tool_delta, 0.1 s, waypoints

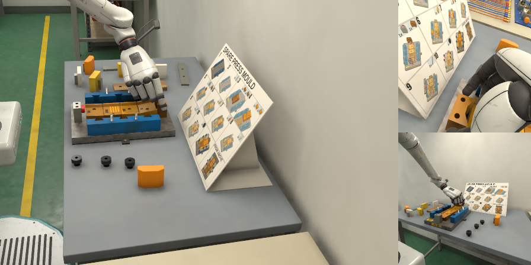R -86 674 1304, 37 93 7, 26 -3 -96, 42, tips 21 22 177, 21 110 178, 9 62 103, -14 57 88, -31 56 81. Base. Camera 750, 3 52 85, 100 -6 0

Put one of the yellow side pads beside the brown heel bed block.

R509501479500500501501t500500500i500500500m500500503r500500504l501500502
